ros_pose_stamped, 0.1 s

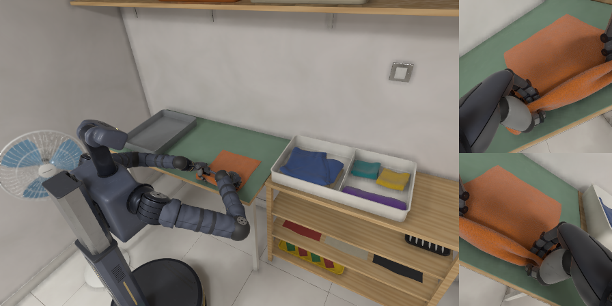R 559 -156 784, 6 20 -98, 99 12 9, 16, tips 15 31 124, 20 62 125, 4 62 125, -13 59 122, -28 59 109. L 538 2 781, 10 -18 -98, -99 -12 -8, 15, tips 16 -31 124, 21 -60 125, 4 -62 125, -13 -57 121, -28 -59 109. Base. Camera -283 -960 1880, 59 54 -60, 62 -78 -9
right_pose: {position: {x: 0.5589, y: -0.1560, z: 0.7837}, orientation: {x: -0.657, y: -0.747, z: -0.095, w: 0.043}}
right_gripper: {position: 0.0157}
right_thumb: {thumb_x: 0.0150, thumb_y: 0.0315, thumb_z: 0.1240}
right_index: {index_x: 0.0203, index_y: 0.0623, index_z: 0.1250}
right_middle: {middle_x: 0.0040, middle_y: 0.0620, middle_z: 0.1251}
right_ring: {ring_x: -0.0129, ring_y: 0.0586, ring_z: 0.1224}
right_little: {little_x: -0.0275, little_y: 0.0591, little_z: 0.1095}
left_pose: {position: {x: 0.5383, y: 0.0023, z: 0.7805}, orientation: {x: 0.742, y: -0.663, z: 0.097, w: 0.034}}
left_gripper: {position: 0.0147}
left_thumb: {thumb_x: 0.0155, thumb_y: -0.0314, thumb_z: 0.1239}
left_index: {index_x: 0.0206, index_y: -0.0604, index_z: 0.1248}
left_middle: {middle_x: 0.0041, middle_y: -0.0617, middle_z: 0.1245}
left_ring: {ring_x: -0.0126, ring_y: -0.0569, ring_z: 0.1214}
left_little: {little_x: -0.0279, little_y: -0.0587, little_z: 0.1093}
base: {forward: 0.0000, left: 0.0000, turn_left: 0.000}

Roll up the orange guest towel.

right_pose: {position: {x: 0.5578, y: -0.1550, z: 0.7806}, orientation: {x: -0.659, y: -0.746, z: -0.072, w: 0.063}}
right_gripper: {position: 0.0156}
right_thumb: {thumb_x: 0.0150, thumb_y: 0.0304, thumb_z: 0.1240}
right_index: {index_x: 0.0204, index_y: 0.0618, index_z: 0.1250}
right_middle: {middle_x: 0.0039, middle_y: 0.0610, middle_z: 0.1250}
right_ring: {ring_x: -0.0128, ring_y: 0.0570, ring_z: 0.1220}
right_little: {little_x: -0.0277, little_y: 0.0597, little_z: 0.1096}
left_pose: {position: {x: 0.5396, y: 0.0021, z: 0.7813}, orientation: {x: 0.744, y: -0.661, z: 0.080, w: 0.055}}
left_thumb: {thumb_x: 0.0147, thumb_y: -0.0311, thumb_z: 0.1237}
left_index: {index_x: 0.0206, index_y: -0.0601, index_z: 0.1248}
left_middle: {middle_x: 0.0041, middle_y: -0.0625, middle_z: 0.1238}
left_ring: {ring_x: -0.0127, ring_y: -0.0567, ring_z: 0.1211}
left_little: {little_x: -0.0279, little_y: -0.0577, little_z: 0.1093}
base: {forward: -0.0002, left: 0.0000, turn_left: 0.000}
